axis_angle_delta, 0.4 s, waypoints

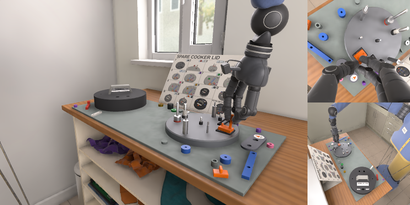R 815 -337 85, -2 21 -98, 37 91 19, 0, tips 0 -9 176, 15 11 178, -15 6 176. Base. Camera 362 -701 278, 43 86 -27, 89 -45 -1

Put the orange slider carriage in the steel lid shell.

position: -0.1 0.3 -0.3; rotation: -0.95 -0.32 0.00 2.8; thumb: 0.0 0.6 -0.2; index: 0.0 -0.8 -0.4; middle: 0.0 0.0 0.0
base: 0.0 0.0 0.0
